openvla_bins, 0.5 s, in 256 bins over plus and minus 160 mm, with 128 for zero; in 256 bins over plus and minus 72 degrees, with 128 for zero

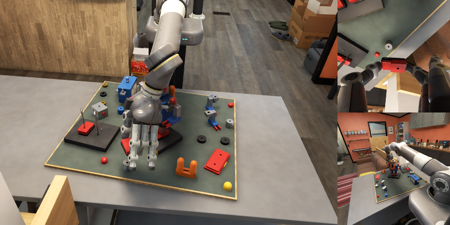R -119 93 860, -38 83 42, 44 56 -70, 58, tips 0 -42 176, 30 103 173, 0 39 178, -30 102 174. Base. Camera 752, 5 -80 -60

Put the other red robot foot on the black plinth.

77 49 157 127 156 149 73 128 128 128 128 128 128 128 128 128 128 128 128 128 128 128
